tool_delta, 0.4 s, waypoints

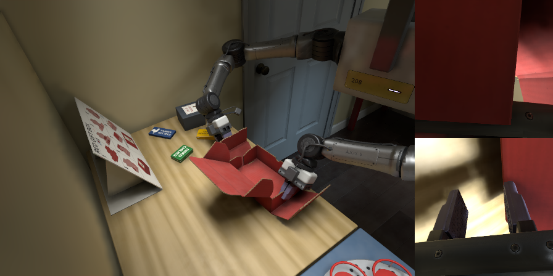R 12 630 757, 35 79 -50, 47 -61 -64, 46. L 180 649 505, -50 79 -35, 58 0 -82, 3. Base. Camera 694, -6 62 78, 99 10 0

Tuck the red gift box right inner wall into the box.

R501558521497500500500 L506501505500499500497 B500500500
